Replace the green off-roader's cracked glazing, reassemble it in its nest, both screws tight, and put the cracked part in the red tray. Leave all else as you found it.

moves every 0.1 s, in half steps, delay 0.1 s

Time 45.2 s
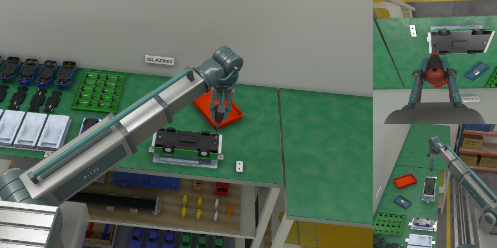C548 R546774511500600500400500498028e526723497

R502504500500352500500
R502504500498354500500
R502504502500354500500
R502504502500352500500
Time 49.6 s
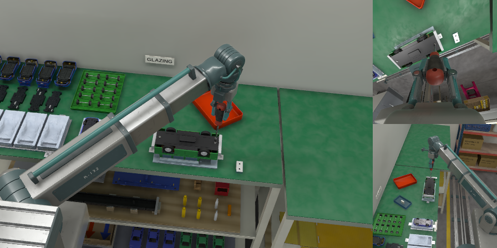C548 R547774512500600500588500452028e527723497

R496504500500374500500
R496504502500360500500
R498504502500354500500
R498504500500354500500
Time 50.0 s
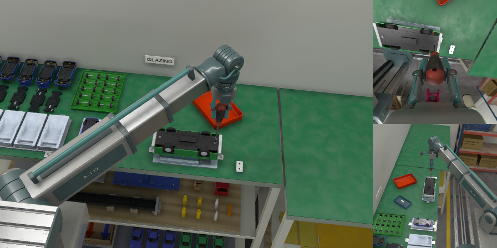C548 R546774512500600500598500518028e527723498

R498504500500352500500
R496504500500352500500
R496504498500352500500
R498504498500352500500
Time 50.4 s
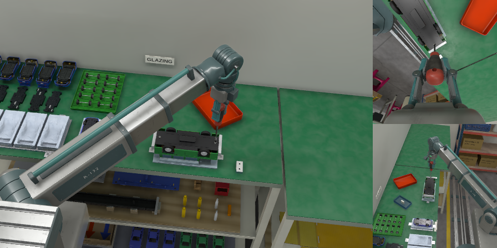C548 R546774512500600500551500586028e526723498

R498504498500352500500
R498504498500352500500
R500504498500352500500
R500504498500352500500
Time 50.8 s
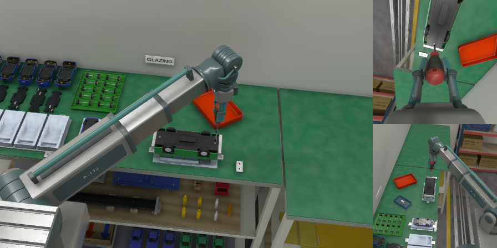C548 R545774511501600500469500595028e526723497

R502504498500354500500
R502504498500354500500
R502504498500352500500
R502504498500352500500
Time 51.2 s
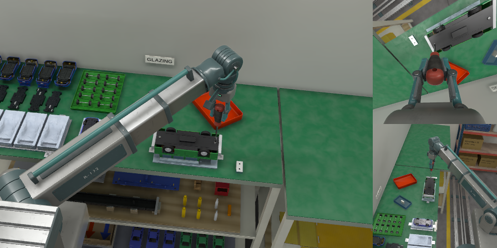C548 R545774511500600500408500540028e526723497

R502504498500352500500
R502504500498352500500
R502504500498352500500
R502504500498352500500
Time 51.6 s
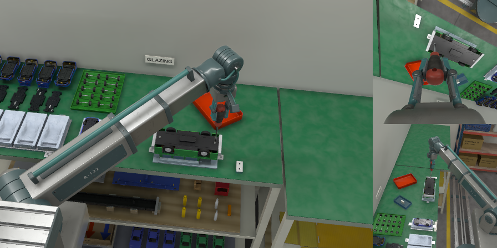C548 R546774511500600500410500457028e526723496

R502502500500352500500
R502502500500352500500
R502502502500352500500
R502502502498360500500
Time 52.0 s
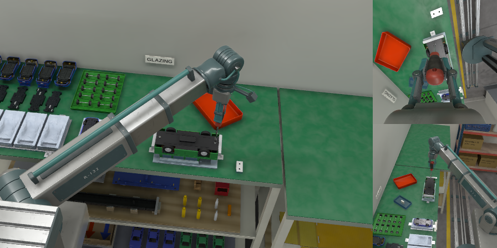C548 R546774511500600500473500404028e526723496

R502502502498400500500
hold
hold
R500502500500496500500
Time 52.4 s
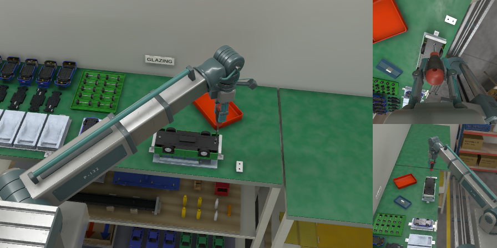C548 R547774511500600500527500404028e527723497

hold
hold
R500494500500486500500
R500484500500474500500
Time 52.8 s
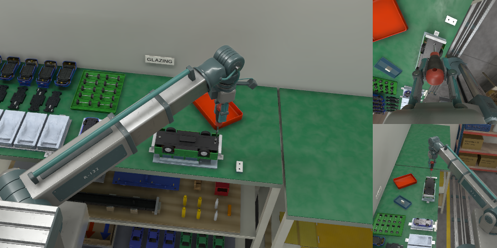C548 R547774511500600500528500404028e527723497

R496472500500486500500
R492466501500514500500
R484468503500546500500
R476472504500568500500
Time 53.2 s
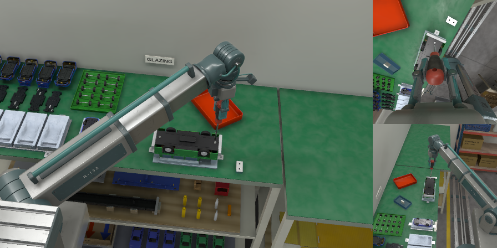C548 R546769511500600500531500405028e526720497

R468480505500584500500
R464486503500594500500
R464490503500602500500
R464492503500608502500
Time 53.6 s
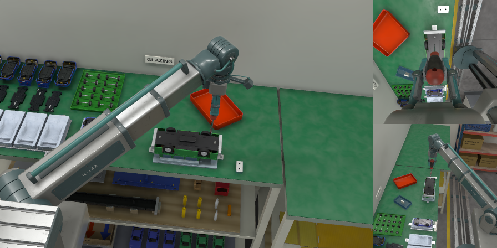C548 R541766512500600500483500402028e522717497

R464496505500614502500
R462498505500618502500
R464500505500622500500
R464500503500624500500
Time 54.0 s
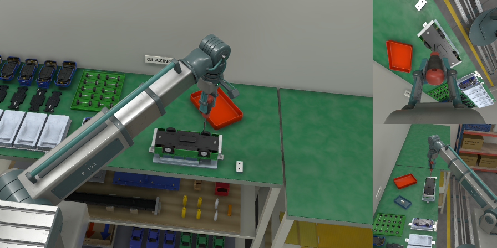C548 R534765512500600500425500433028e517716498

R466500503500626500500
R466500503500626500500
R466500505500626500500
R466500505500626500500
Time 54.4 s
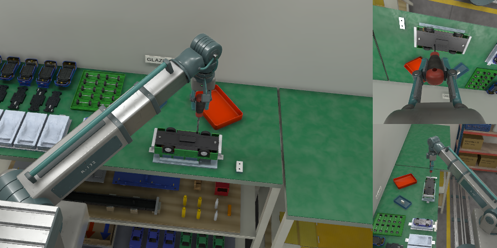C548 R529765513500600500400500500028e511717498

R466500505500626500500
R468498503500626502500
R468498503500626502500
R468500503500626500500
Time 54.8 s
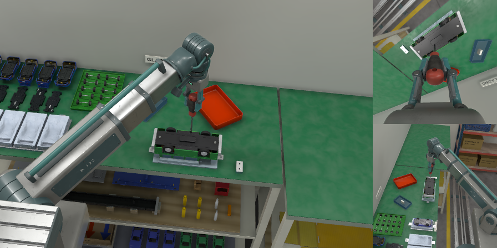C548 R523765514500600500426500567028e506717498

R468500503500626500500
R468500505500628500500
R468500505500628500500
R466500503500626500500
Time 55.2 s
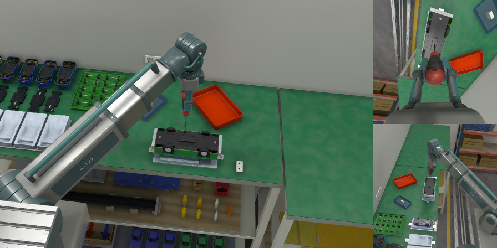C548 R518765514500600500491500600028e501717498

R466500503500626500500
R464500503500626500500
R464500505500624500500
R464500505500622500500
